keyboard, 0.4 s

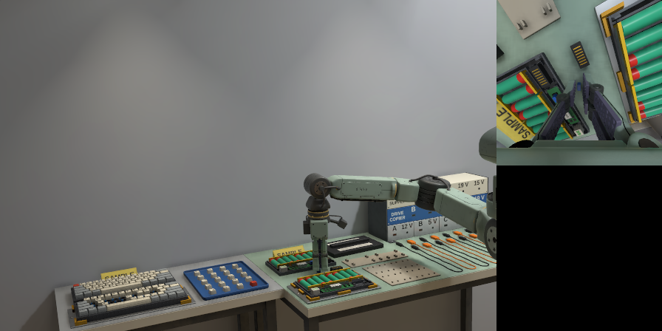R 184 626 1706, 0 100 0, -8 0 -100, 12. Camera 1453, -1 18 98, 100 6 0

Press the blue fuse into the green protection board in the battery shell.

> f4 x12
